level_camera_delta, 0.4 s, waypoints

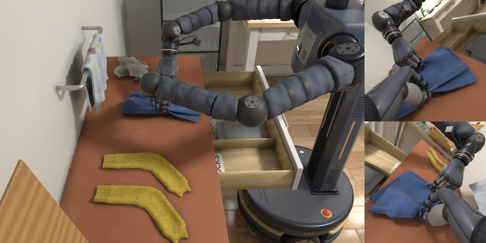R -41 762 1128, 0 100 0, -14 0 -99, 0, tips 17 40 123, 20 55 125, 8 51 126, -12 48 122, -28 50 109. L -63 763 1017, 2 99 11, -11 11 -99, 0, tips 14 -35 125, 21 -50 126, 4 -49 126, -12 -47 122, -27 -49 109. Base. Camera 1550, 0 63 77, 100 0 0

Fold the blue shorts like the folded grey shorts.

R498458502501492499500t503536480i500479490m497487493r500500500l500499500 L508458498497493500500t507457476i497524487m502513492r500500500l500500500 B500500500
